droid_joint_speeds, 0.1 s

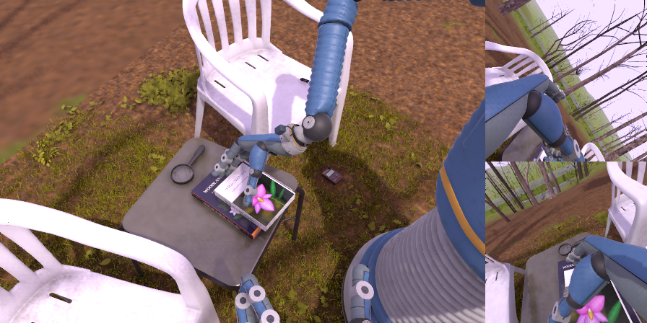R joints 54 60 78 110 0 62 3, 639 -386 568, 62 41 -67, 32 -91 -26, 154, tips 27 -18 196, 37 160 201, 7 168 200, -22 169 193. L joints 94 46 40 106 82 -50 -93, 614 67 907, -13 -99 6, -99 12 -3, 154, tips 26 17 196, 37 -167 199, 7 -168 200, -22 -169 194. Torso joints 172. Camera 761 246 1483, -15 -61 -78, -97 24 0

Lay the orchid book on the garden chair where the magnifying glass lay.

[-0.12, -0.09, 0.03, 0.14, -0.08, 0.24, 0.05, 0.00, 0.000, 0.000, 0.000, 0.000, 0.000, 0.000, 0.000, 0.000, 0.000, -0.009, -0.005, 0.004, 0.00, 0.00, 0.00, 0.00, 0.00, 0.00, 0.00, 0.00, 0.000, 0.000, 0.000, 0.000, 0.000, 0.000, 0.000, 0.000, 0.000, 0.000, 0.000, 0.000, 0.001]
